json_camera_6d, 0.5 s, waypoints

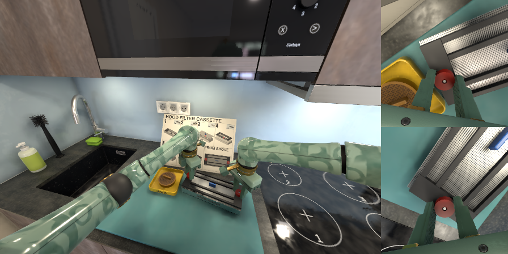R 195 259 509, 0 90 44, -45 -40 80, 27. L -5 220 590, 1 89 45, 51 38 -77, 27. Base. Camera 537, 0 -89 -45
{"right": {"position": [0.195, 0.259, 0.509], "rotation": [-0.894, 0.197, -0.402, -0.447, -0.397, 0.802], "gripper": 0.027}, "left": {"position": [-0.005, 0.220, 0.590], "rotation": [0.859, -0.235, 0.455, 0.512, 0.380, -0.770], "gripper": 0.027}, "base": [0.000, 0.000, 0.000]}

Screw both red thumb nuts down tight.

{"right": {"position": [0.199, 0.261, 0.510], "rotation": [-0.880, 0.216, -0.422, -0.474, -0.379, 0.795], "gripper": 0.038}, "left": {"position": [-0.006, 0.221, 0.592], "rotation": [0.838, -0.249, 0.486, 0.546, 0.371, -0.751], "gripper": 0.038}, "base": [0.000, 0.000, 0.000]}
